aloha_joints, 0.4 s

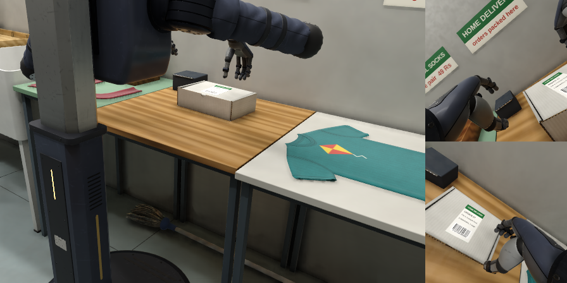R joints 74 34 -77 109 55 -90 77, 519 -85 155, -20 5 -98, 98 -7 -20, 71, tips 15 4 124, 21 89 126, 4 90 125, -13 90 122, -27 88 110. L joints 3 44 -30 140 -18 -60 57, 488 188 172, 64 -5 -77, -76 5 -64, 70, tips 15 -5 125, 24 -89 125, 7 -89 125, -10 -40 66, -22 -39 60. Torso joints 699. Base. Camera -635 -730 445, 79 48 -39, 54 -84 6
[0.060, 0.776, -0.518, 2.440, -0.306, -1.049, 0.989, 0.73, 0.015, -0.005, 0.125, 0.024, -0.089, 0.125, 0.007, -0.089, 0.125, -0.010, -0.040, 0.066, -0.022, -0.039, 0.060, 1.298, 0.591, -1.345, 1.911, 0.953, -1.574, 1.337, 0.74, 0.015, 0.004, 0.124, 0.021, 0.089, 0.126, 0.004, 0.090, 0.125, -0.013, 0.090, 0.122, -0.027, 0.088, 0.110, 0.699, 0.000, 0.000, 0.000]

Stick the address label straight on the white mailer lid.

[0.057, 0.776, -0.518, 2.439, -0.308, -1.046, 0.991, 0.73, 0.015, -0.005, 0.125, 0.024, -0.089, 0.125, 0.007, -0.089, 0.125, -0.010, -0.040, 0.065, -0.021, -0.039, 0.060, 1.302, 0.321, -1.352, 1.525, 1.020, -1.502, 1.268, 0.74, 0.015, 0.004, 0.124, 0.021, 0.089, 0.126, 0.004, 0.090, 0.125, -0.013, 0.090, 0.121, -0.028, 0.091, 0.108, 0.700, 0.000, 0.000, -0.001]
